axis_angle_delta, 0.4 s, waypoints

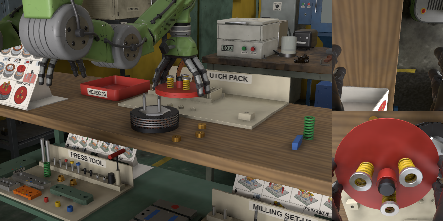R 541 -179 1033, 0 1 -100, 0 100 1, 126, tips 19 -77 144, 18 75 146, -18 75 146, -18 -77 144. L 464 219 1037, 0 -1 -100, -100 -1 0, 126, tips 18 74 147, 18 -74 147, -18 -74 147, -18 74 147. Base. Camera -451 -799 1302, 80 54 -28, 56 -83 -2

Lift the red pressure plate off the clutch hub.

right position: -0.8 -9.5 0.3; rotation: -0.99 0.05 -0.11 0.4; gripper: 12.1; thumb: -0.2 2.6 0.6; index: 0.1 -4.2 0.6; middle: 0.1 -4.1 0.6; ring: 0.1 4.1 0.7
left position: 0.0 0.0 0.0
base: 0.0 0.0 0.0
